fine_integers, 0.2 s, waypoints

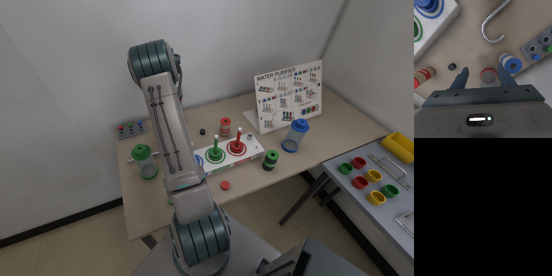R 529 -354 1006, -5 9 -99, 90 44 -1, 67. Base. Head -52 49. Camera -29 88 1610, 40 -52 -75, -79 -61 0
52947,-35419,100620,-16086,-25907,-689,6746,0,0,0,-9098,8552

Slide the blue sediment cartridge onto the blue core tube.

58078,-34008,99212,-15910,-26647,-221,6746,3,0,2,-9082,8549
